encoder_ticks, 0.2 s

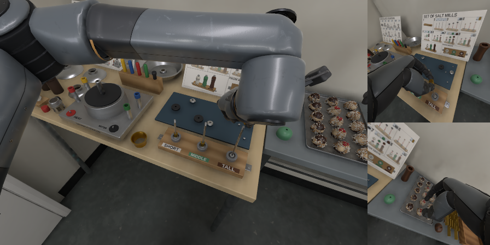R joints 106 131 -96 117 -97 69 -142, 437 -460 1103, 0 -2 -100, 87 -48 0, 11, tips 17 27 124, 25 65 125, 6 44 75, -13 40 66. L joints 102 29 -71 107 -113 91 -47, 417 -155 1072, 10 -41 -91, -90 -42 9, 0, tips 17 -36 123, 25 -58 125, 6 -45 64, -14 -42 56. Torso joints 639. Base. Head 0 49. Camera 128 -1 1391, 66 0 -75, 0 -100 0
3251,3539,952,3385,939,2832,432,11,17,27,124,25,65,125,6,44,75,-13,40,66,3212,2383,1241,3266,765,3087,1514,0,17,-36,123,25,-58,125,6,-45,64,-14,-42,56,639,0,0,2048,2048,2603

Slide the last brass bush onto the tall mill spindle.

3251,3540,952,3384,939,2831,431,11,17,27,124,25,65,125,6,43,74,-13,40,66,3212,2384,1242,3266,765,3086,1513,0,19,-45,121,24,-49,121,6,-45,64,-13,-43,56,639,0,0,2048,2048,2603
